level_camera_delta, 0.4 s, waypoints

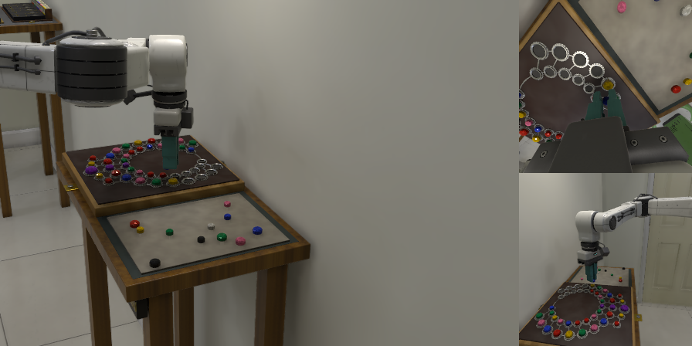R -166 526 1253, 0 100 0, -4 0 -100, 12. Base. Camera 600, 1 40 92, 100 -4 0

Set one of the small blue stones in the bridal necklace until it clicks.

R512518533499474500488 B500500500
